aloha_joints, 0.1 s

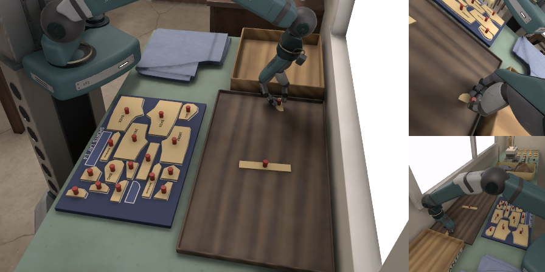R joints -37 56 61 77 -169, 554 349 29, 36 13 -92, -82 -43 -38, 9, tips 15 35 124, 24 59 126, 6 58 126. Torso joints 556. Base. Camera 1023 -493 738, -50 55 -67, 74 67 0
[-0.650, 0.986, 1.069, 1.343, -2.950, 0.10, 0.015, 0.035, 0.124, 0.024, 0.059, 0.126, 0.006, 0.058, 0.126, 0.556, 0.000, 0.000, 0.000]

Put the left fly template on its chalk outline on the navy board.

[-0.650, 0.988, 1.067, 1.342, -2.950, 0.07, 0.015, 0.037, 0.123, 0.024, 0.059, 0.126, 0.006, 0.057, 0.125, 0.556, 0.000, 0.000, 0.000]
